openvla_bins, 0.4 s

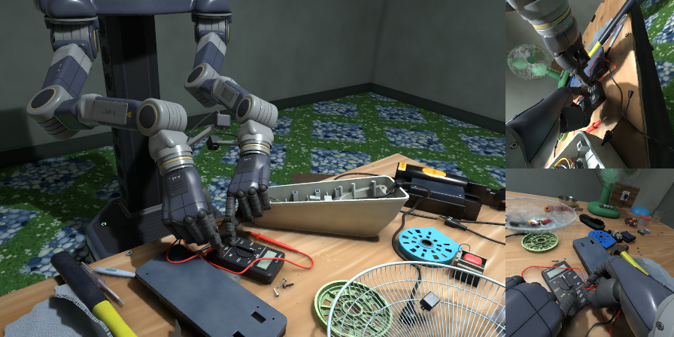R -63 127 672, 38 82 41, 4 44 -90, 0, tips 14 39 124, 18 54 125, 6 45 63, -10 43 56, -22 42 51. L -1 115 743, 22 96 15, 37 -23 90, 0, tips 32 -78 94, 29 -110 121, 5 -40 64, -10 -38 59, -22 -38 55. Camera 468, 4 -89 -46

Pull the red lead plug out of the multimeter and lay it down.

128 124 126 128 128 128 0 128 127 129 128 129 128 128 128 128 128 128 128 128 128 128 128 128 128 128 128 128 0 128 128 128 127 128 128 128 128 128 128 128 128 128 128 128
